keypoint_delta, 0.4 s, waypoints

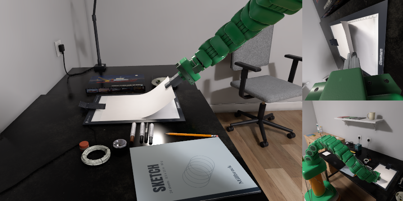R 64 325 827, -77 63 -2, 63 78 2, 2. Camera 406, -1 43 91, 100 2 0

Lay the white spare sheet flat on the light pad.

R519546501499500499492493498
